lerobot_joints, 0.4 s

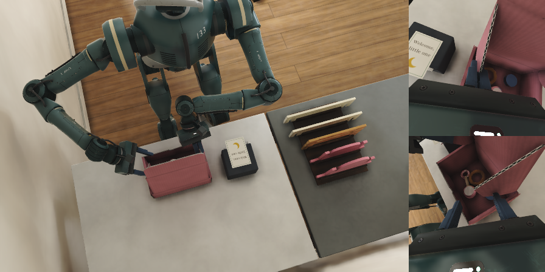R joints 43 78 -46 114 -71 57 -42, 434 -251 142, 27 64 -72, 92 -40 -1, 66. L joints 77 4 -88 106 -149 103 99, 467 -57 142, 73 4 -69, 8 -100 3, 2. Torso joints 362. Base. Camera 787 -150 1381, -30 10 -95, 32 95 0
{"right_j1.pos": 43.0, "right_j2.pos": 77.6, "right_j3.pos": -46.0, "right_j4.pos": 113.9, "right_j5.pos": -70.9, "right_j6.pos": 56.7, "right_j7.pos": -42.1, "right_grip.pos": 60, "left_j1.pos": 77.0, "left_j2.pos": 4.4, "left_j3.pos": -88.5, "left_j4.pos": 105.8, "left_j5.pos": -148.8, "left_j6.pos": 102.9, "left_j7.pos": 98.8, "left_grip.pos": 2, "t1.pos": 362.2, "forward.pos": 0.0, "left.pos": 0.0, "turn_left.pos": 0.0}

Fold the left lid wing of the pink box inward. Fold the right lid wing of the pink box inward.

{"right_j1.pos": 40.3, "right_j2.pos": 77.2, "right_j3.pos": -46.3, "right_j4.pos": 110.3, "right_j5.pos": -65.4, "right_j6.pos": 60.3, "right_j7.pos": -55.7, "right_grip.pos": 60, "left_j1.pos": 81.8, "left_j2.pos": 3.4, "left_j3.pos": -106.5, "left_j4.pos": 111.5, "left_j5.pos": -160.9, "left_j6.pos": 101.0, "left_j7.pos": 113.2, "left_grip.pos": 0, "t1.pos": 363.7, "forward.pos": -0.1, "left.pos": 0.0, "turn_left.pos": 0.0}
